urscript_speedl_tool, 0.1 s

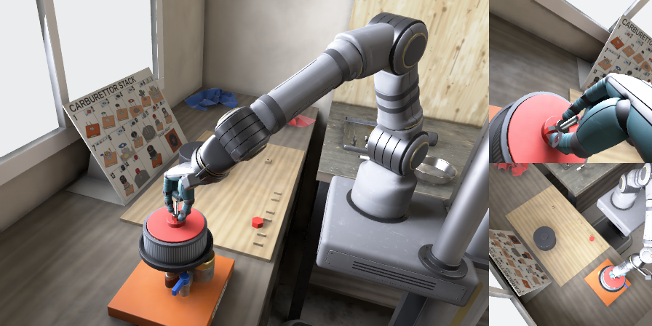R -86 401 511, -10 99 -10, -71 0 70, 10, tips 13 23 105, 13 55 105, 5 37 63. Base. Camera 1430, 4 49 87, 100 -9 0

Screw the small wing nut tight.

speedl(in_tool([-0.001, -0.002, -0.003, -0.08, 0.00, 0.57]), a=5)
rq_move(223)
set_thumb([0.000, 0.000, 0.000])
set_index([0.000, 0.000, 0.000])
set_middle([0.000, 0.000, 0.000])
set_base([0.000, 0.000, 0.00])
